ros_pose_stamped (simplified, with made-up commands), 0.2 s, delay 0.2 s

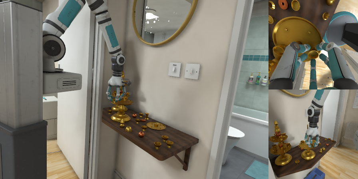R 441 -118 150, 3 3 -100, -53 85 1, 40, tips 0 -27 147, 26 -9 146, 16 22 147, -17 23 147, -26 -9 147. Base. Camera -397 -694 384, 87 46 -16, 48 -87 9
pose: {position: {x: 0.4414, y: -0.1181, z: 0.1496}, orientation: {x: -0.275, y: 0.961, z: 0.012, w: 0.020}}
gripper: {position: 0.0397}
thumb: {thumb_x: 0.0000, thumb_y: -0.0274, thumb_z: 0.1471}
index: {index_x: 0.0261, index_y: -0.0087, index_z: 0.1465}
middle: {middle_x: 0.0164, middle_y: 0.0224, middle_z: 0.1465}
ring: {ring_x: -0.0167, ring_y: 0.0228, ring_z: 0.1467}
little: {little_x: -0.0261, little_y: -0.0087, little_z: 0.1469}
base: {forward: 0.0000, left: 0.0000, turn_left: 0.000}

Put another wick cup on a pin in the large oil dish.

pose: {position: {x: 0.4348, y: -0.1045, z: 0.1732}, orientation: {x: -0.235, y: 0.972, z: 0.006, w: 0.023}}
gripper: {position: 0.0407}
thumb: {thumb_x: 0.0000, thumb_y: -0.0284, thumb_z: 0.1471}
index: {index_x: 0.0271, index_y: -0.0087, index_z: 0.1465}
middle: {middle_x: 0.0167, middle_y: 0.0227, middle_z: 0.1472}
ring: {ring_x: -0.0169, ring_y: 0.0231, ring_z: 0.1467}
little: {little_x: -0.0271, little_y: -0.0088, little_z: 0.1469}
